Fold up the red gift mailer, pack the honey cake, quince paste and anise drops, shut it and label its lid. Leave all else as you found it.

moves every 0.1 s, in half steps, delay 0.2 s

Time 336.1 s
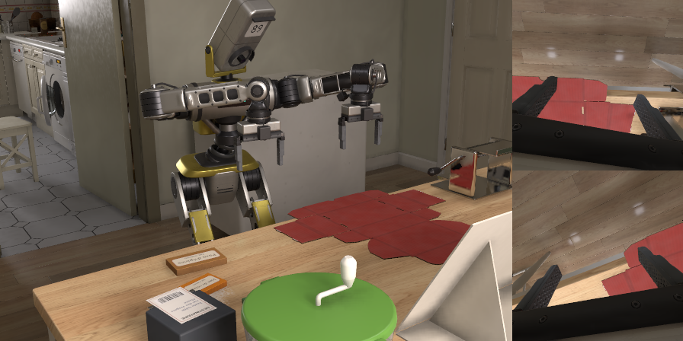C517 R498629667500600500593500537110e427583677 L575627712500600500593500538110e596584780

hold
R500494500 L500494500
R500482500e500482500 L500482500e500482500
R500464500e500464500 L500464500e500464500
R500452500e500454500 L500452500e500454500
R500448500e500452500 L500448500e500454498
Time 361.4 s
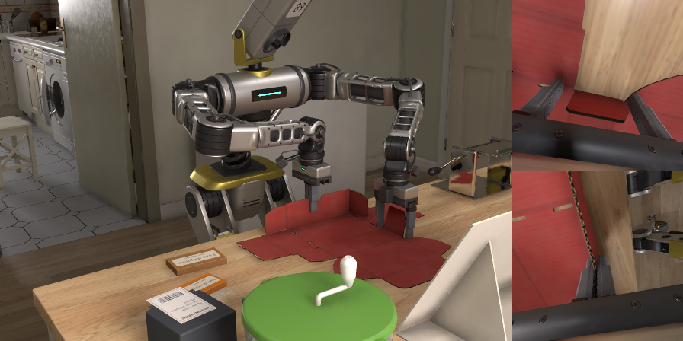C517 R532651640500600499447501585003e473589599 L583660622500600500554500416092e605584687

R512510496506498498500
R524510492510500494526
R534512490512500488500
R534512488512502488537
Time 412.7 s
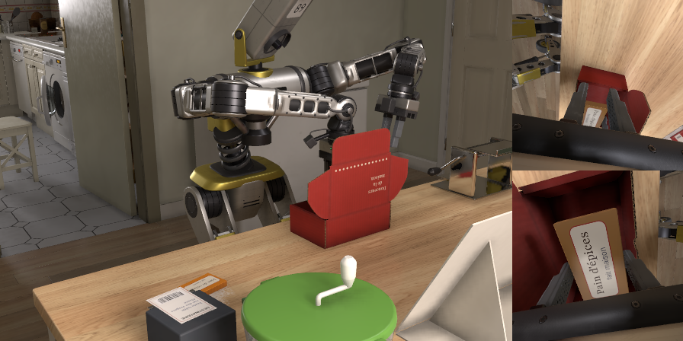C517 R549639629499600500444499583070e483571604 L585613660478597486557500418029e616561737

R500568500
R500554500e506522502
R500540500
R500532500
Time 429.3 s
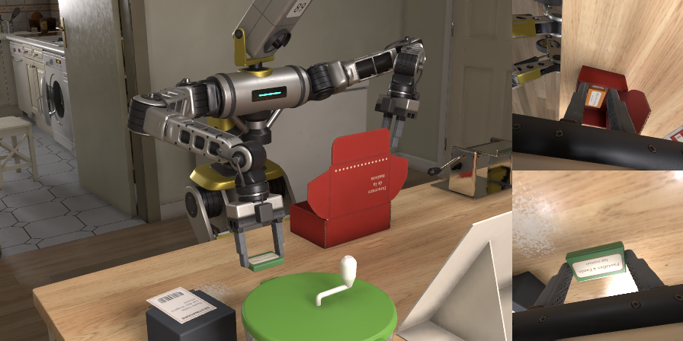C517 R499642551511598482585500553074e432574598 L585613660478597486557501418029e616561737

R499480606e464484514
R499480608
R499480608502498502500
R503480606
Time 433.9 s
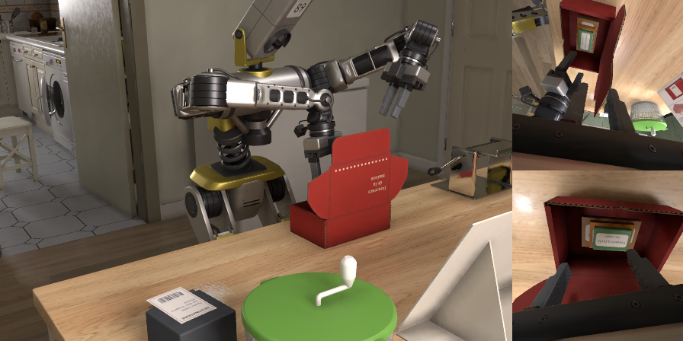C517 R540629624512599489557503582078e469564600 L577586626458587473555500416029e610551712

R474482484500466506500 L475494420
R472482484500464506496 L481496436
R472482482500464504500 L490498464
R472480482502464506497e468492498
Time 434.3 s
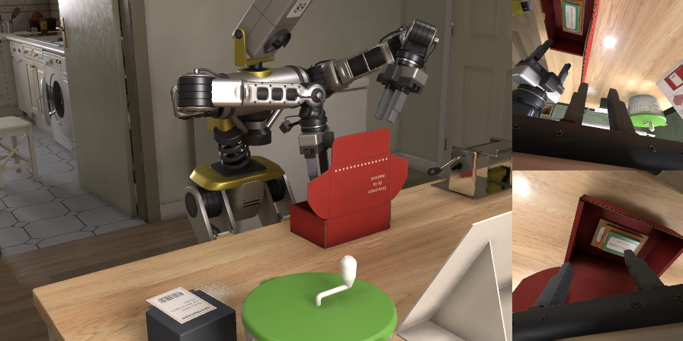C517 R534625621510599492533504594070e462563599 L572585609458587473555500416029e602550694

R474480484502464506500 L502498500e498492504
R474482484500466506496
R472482482500466506500
R472482482500464506496
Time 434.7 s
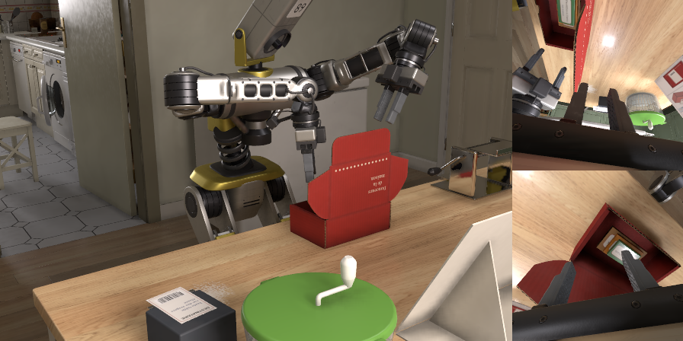C517 R528621617508600496507504600063e455562598 L571584608458587473555500416029e601549693

R474482482502464504500
R476482482502464504497
R480484478500466506500
R486484478500466506496
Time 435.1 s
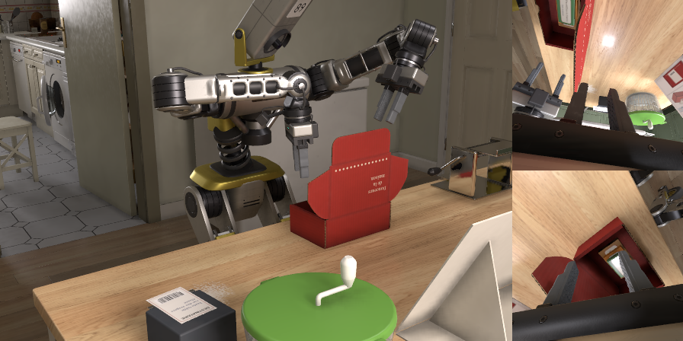C517 R522617613505600498479503598056e449563598 L571585608458587473555500416029e601549693

R492484472502470506500
R500482464502474506500
R520480446504478506500e524492502
R537478430506480506500e544494502
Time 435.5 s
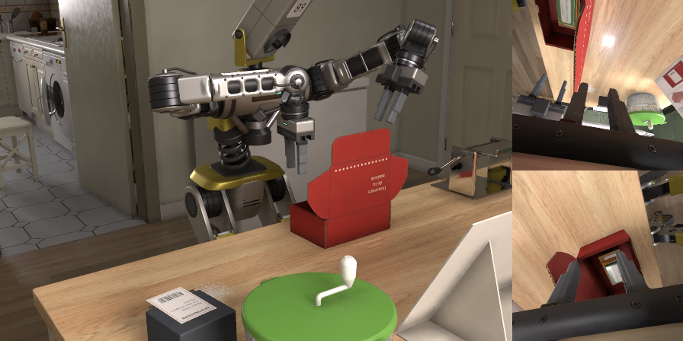C517 R520613607501600500458500591052e448563598 L571585608458587473555500416029e601549694

R541480430504482506500e552496504
R536486444504486504503e550500504
R522492468502492502500e530498504
hold
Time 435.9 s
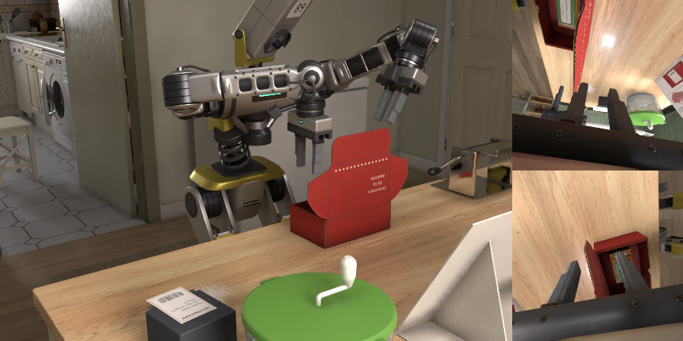C517 R528609593497600505446494584055e459562599 L571585608458587473555500416029e601550693

hold
hold
hold
R500520500 L482502482
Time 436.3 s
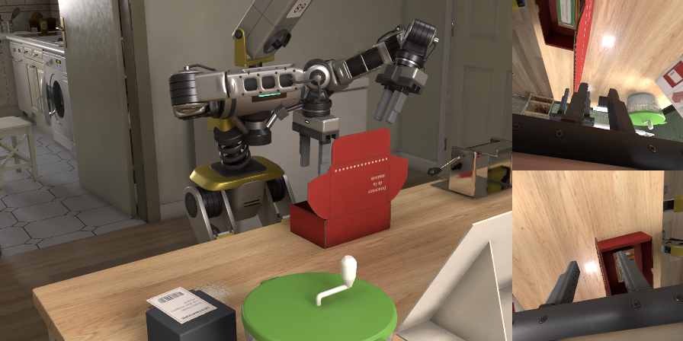C517 R529609592496600505445494583055e460562599 L571585608458587473555500416029e601549693

R502540500500500500497 L464504464
R500548500 L448508450
R498542502498500500497 L444510444
R496528504496500498500 L448516452e460504454
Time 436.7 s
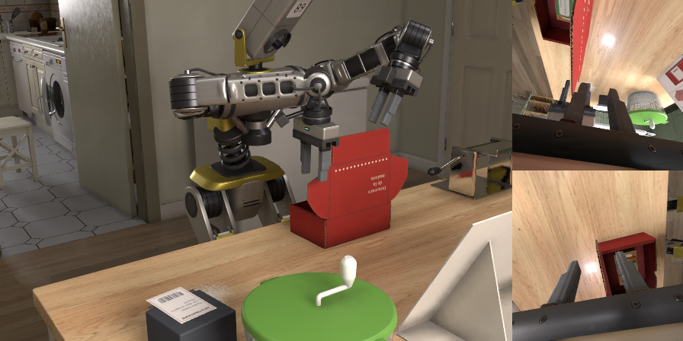C517 R529615592496600505445494583052e460565598 L565585601458587473555500416029e596550687

R498512504496500496476 L458528464e472506468
R498504504496500496500 L476536480e490512484
R498502506494500496476 L486540496e504514498
L484530520e518502518
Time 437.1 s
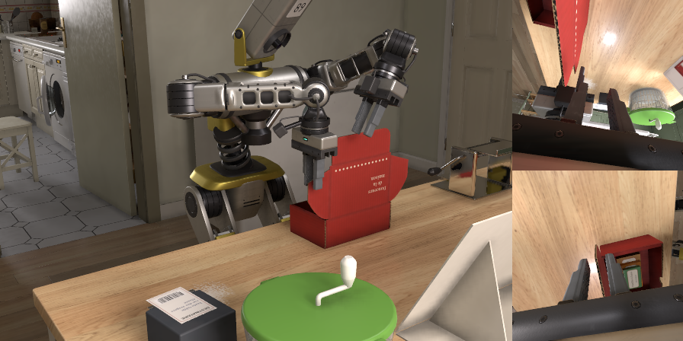C517 R529619593498600502445498583024e458566597 L556591593458587473555500416029e590552679

L476514540500498500507
L476508550
L478514554500500500519
R500500500 L490524552
